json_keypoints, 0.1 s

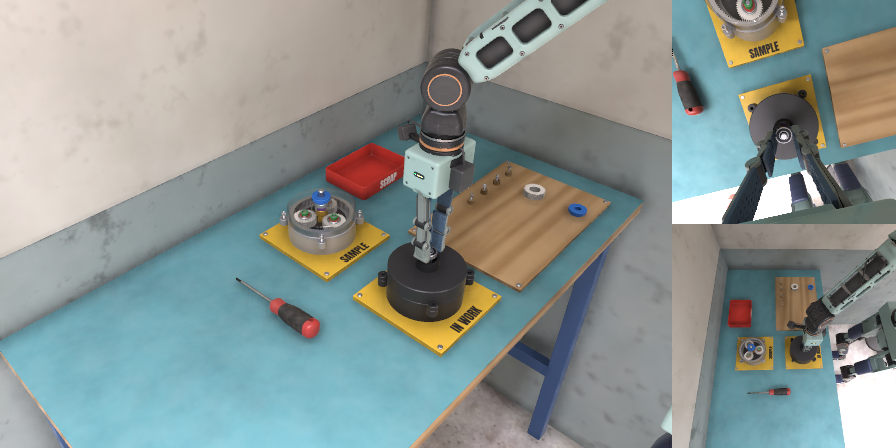R 495 87 983, 0 0 -100, 0 -100 0, 27. Base. Camera 83 720 1583, 56 -57 -60, -72 -70 -1
{"arm": {"points": [494.3, 87.1, 1103.0, 494.5, 110.0, 982.9, 494.6, 63.4, 983.1]}, "base": [0.0, 0.0, 0.000]}

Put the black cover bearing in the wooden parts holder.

{"arm": {"points": [494.3, 87.0, 1113.0, 494.5, 96.7, 993.0, 494.6, 76.7, 993.0]}}
